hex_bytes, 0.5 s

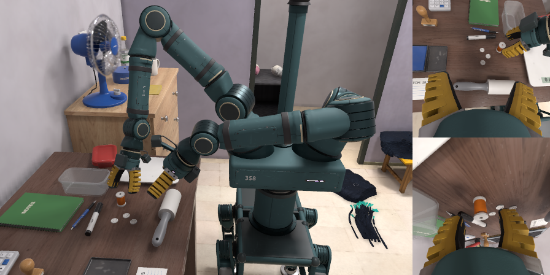R -266 632 857, -21 85 -49, 92 0 -39, 54. L -121 513 724, -63 77 15, 23 0 97, 80. Camera 691, 0 46 89, 100 -1 0

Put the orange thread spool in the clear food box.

80A7FF97180080080165F801802800800800800152
